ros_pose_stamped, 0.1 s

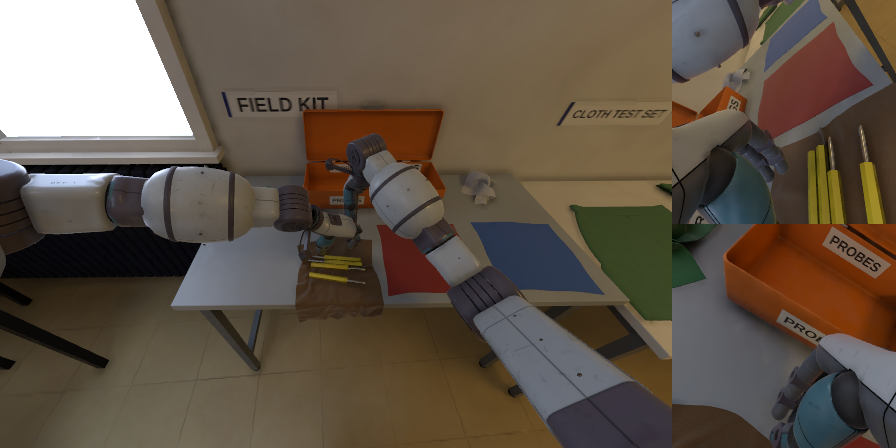R 780 -47 880, -48 5 -88, 88 0 -48, 5, tips 22 45 153, 30 71 155, 6 71 155. L 666 -2 881, 25 7 -97, -35 94 -2, 69, tips 21 -14 153, 30 -103 155, 6 -104 155. Base. Head 0 45. Camera 195 0 1449, 71 0 -71, 0 -100 0
right_pose: {position: {x: 0.7802, y: -0.0469, z: 0.8798}, orientation: {x: -0.689, y: -0.680, z: 0.157, w: 0.194}}
right_gripper: {position: 0.0048}
right_thumb: {thumb_x: 0.0215, thumb_y: 0.0453, thumb_z: 0.1533}
right_index: {index_x: 0.0300, index_y: 0.0705, index_z: 0.1548}
right_middle: {middle_x: 0.0059, middle_y: 0.0706, middle_z: 0.1549}
left_pose: {position: {x: 0.6664, y: -0.0024, z: 0.8812}, orientation: {x: -0.178, y: 0.975, z: 0.014, w: 0.129}}
left_gripper: {position: 0.0691}
left_thumb: {thumb_x: 0.0208, thumb_y: -0.0136, thumb_z: 0.1532}
left_index: {index_x: 0.0303, index_y: -0.1026, index_z: 0.1548}
left_middle: {middle_x: 0.0061, middle_y: -0.1036, middle_z: 0.1545}
base: {forward: 0.0000, left: 0.0000, turn_left: 0.000}
head: {pan: 0.001, tilt: 0.786}

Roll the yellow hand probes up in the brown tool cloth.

right_pose: {position: {x: 0.7839, y: -0.0423, z: 0.8780}, orientation: {x: -0.686, y: -0.680, z: 0.170, w: 0.193}}
right_gripper: {position: 0.0051}
right_thumb: {thumb_x: 0.0217, thumb_y: 0.0449, thumb_z: 0.1528}
right_index: {index_x: 0.0300, index_y: 0.0708, index_z: 0.1551}
right_middle: {middle_x: 0.0059, middle_y: 0.0710, middle_z: 0.1552}
left_pose: {position: {x: 0.6680, y: -0.0055, z: 0.8804}, orientation: {x: -0.148, y: 0.978, z: 0.012, w: 0.143}}
left_gripper: {position: 0.0693}
left_thumb: {thumb_x: 0.0209, thumb_y: -0.0134, thumb_z: 0.1532}
left_index: {index_x: 0.0302, index_y: -0.1020, index_z: 0.1549}
left_middle: {middle_x: 0.0068, middle_y: -0.1042, middle_z: 0.1545}
base: {forward: -0.0001, left: 0.0000, turn_left: 0.000}
